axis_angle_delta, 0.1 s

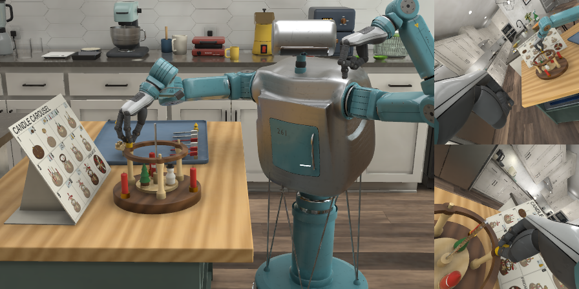R 722 -204 174, 15 -7 -99, 98 -8 16, 3, tips 15 38 124, 23 51 125, 6 59 126. L 420 316 381, 23 -11 -97, -87 42 -26, 0, tips 21 -44 80, 17 -47 124, 6 -43 74. Base. Camera 1701 994 626, -72 -63 -30, -66 75 0

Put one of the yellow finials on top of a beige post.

right position: 0.0 0.0 -0.1; rotation: -0.45 0.89 -0.02 0.1; gripper: 0.5; thumb: 0.0 -0.1 0.0; index: 0.0 0.2 0.0; middle: 0.0 0.2 0.0
left position: 0.0 0.0 0.0; thumb: 0.1 -0.1 0.1; index: -0.1 -0.1 0.1; middle: 0.0 0.0 0.0
